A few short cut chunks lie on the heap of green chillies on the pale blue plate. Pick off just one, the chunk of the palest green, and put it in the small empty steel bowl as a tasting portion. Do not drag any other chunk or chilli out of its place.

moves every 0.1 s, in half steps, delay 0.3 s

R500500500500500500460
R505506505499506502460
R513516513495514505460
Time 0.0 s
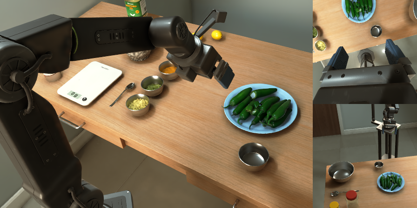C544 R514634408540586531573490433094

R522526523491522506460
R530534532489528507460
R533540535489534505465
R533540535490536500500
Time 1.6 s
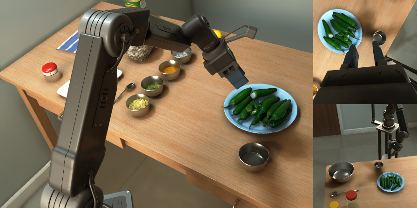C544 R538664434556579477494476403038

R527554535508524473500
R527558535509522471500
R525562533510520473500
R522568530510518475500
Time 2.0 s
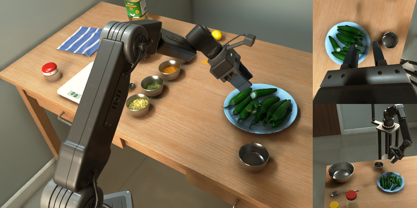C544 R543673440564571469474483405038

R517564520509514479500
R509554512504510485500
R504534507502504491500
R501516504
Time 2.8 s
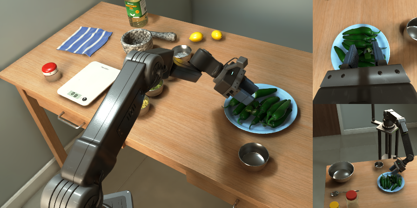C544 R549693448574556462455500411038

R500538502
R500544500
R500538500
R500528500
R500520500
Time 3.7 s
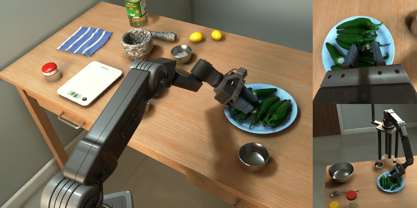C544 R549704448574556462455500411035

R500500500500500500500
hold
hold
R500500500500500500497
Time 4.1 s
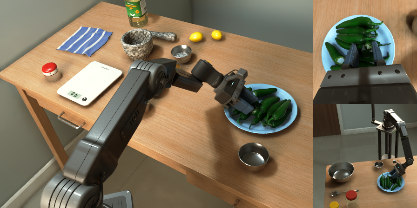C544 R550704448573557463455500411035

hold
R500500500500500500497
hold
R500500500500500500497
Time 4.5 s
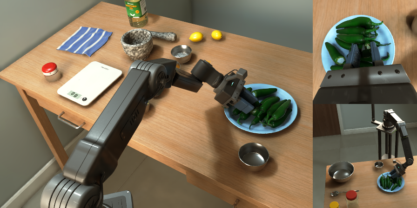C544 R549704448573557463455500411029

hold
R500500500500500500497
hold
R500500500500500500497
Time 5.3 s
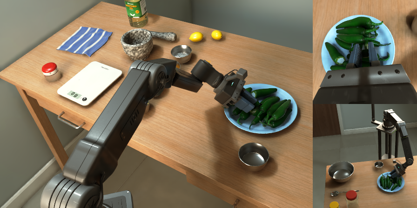C544 R549704448573557463455500411019

R500484500
R500466498
R497446488499496502500
R495438472496490507500
R496448448495482514500
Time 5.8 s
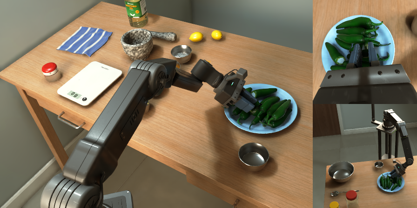C544 R549703448573557463455500411019

R494468425496474519500
R491486412500474525497
R488496406503476528500
R485506403508480531500
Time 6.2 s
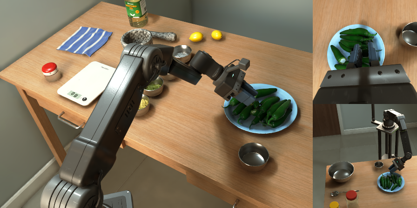C544 R549692442573560467462496408019

R485512405510484533500
R486520409512490534500
R488528418514494534500
R489530439511496528500
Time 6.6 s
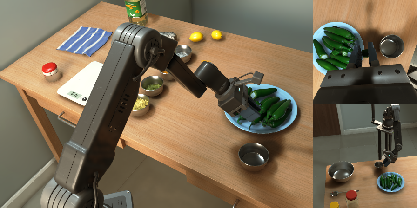C544 R546690423565574482481493402018

R493528461507498521500
R495518481505500511500
hold
hold
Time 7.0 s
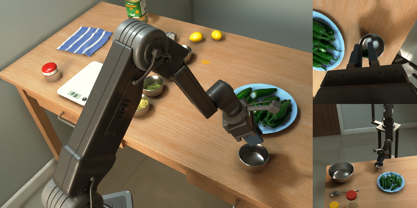C544 R543695406546588493488499401018

hold
R504522499
R503546497498502499500
R501554498
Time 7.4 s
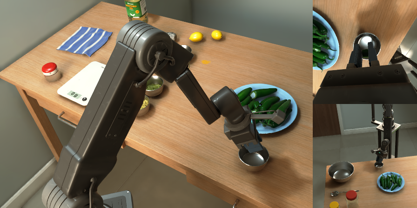C544 R543697403542591495488500401018

R500546500500500500500
R500536500
R500524500
R500512500
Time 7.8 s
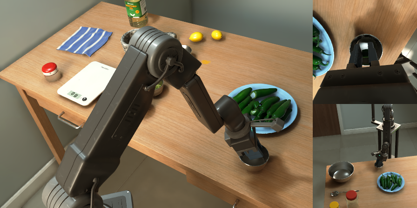C544 R543706403542590494487499401018

hold
hold
R500500500500500500508
hold
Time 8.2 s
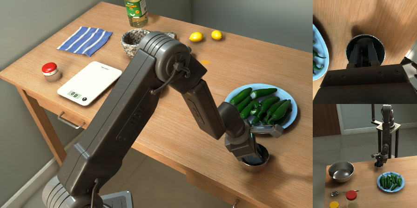C544 R543711403542591494487499401018

hold
hold
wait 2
R500496500
R500482500500498500500
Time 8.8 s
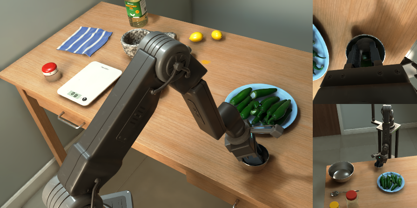C544 R543711403542591494487499401026

R500464500
R498442500500498498500
R498426500497500497540
R494420501496502491540
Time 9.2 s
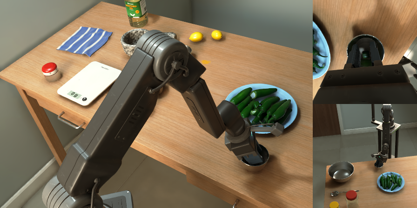C544 R543708403542591494488500401026

R490422502496502483540
R488438501496500476540
R488454501496500474540
R490468500498500476540
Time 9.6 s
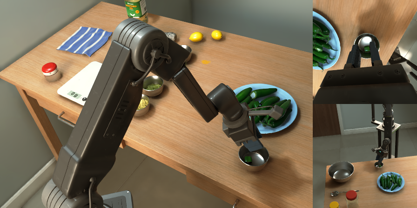C544 R542690403549587492487498401026

R492476502502498481540
R496488501502498489540
R498496500501500498533
R500500500
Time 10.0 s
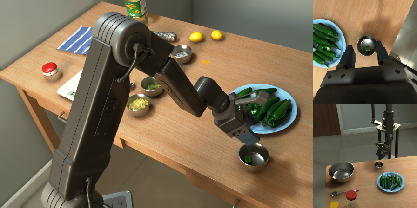C544 R540683403562578491488499401057

R500500500500500500500
hold
hold
hold
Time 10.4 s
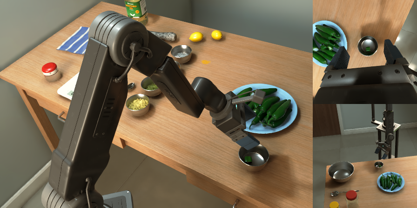C544 R539682403564577492488500401093

hold
hold
hold
hold
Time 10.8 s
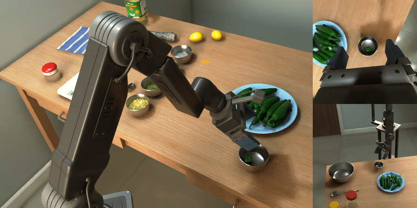C544 R539682403564576492488500401094

hold
hold
hold
hold
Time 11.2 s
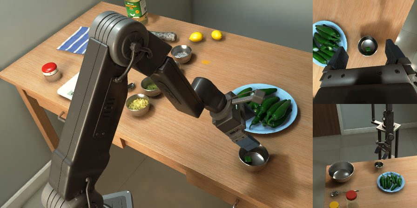C544 R539682403564576492488500401094

done
